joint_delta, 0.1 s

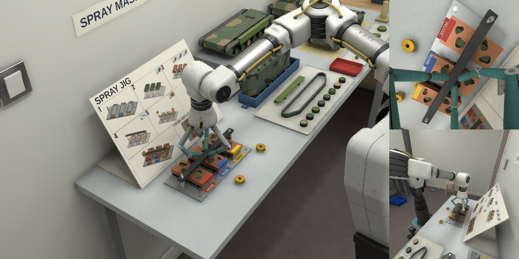R joints 106 19 -109 104 95 -74 73, 565 16 824, 0 -3 -100, 99 17 0, 20, tips 0 -18 167, 13 8 167, -12 8 167. Torso joints 278. Base. Camera -201 721 1745, 60 -52 -61, -69 -72 -5

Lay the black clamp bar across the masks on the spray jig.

R495499496499494505501485t500507497i500494498m500494498 B500500500
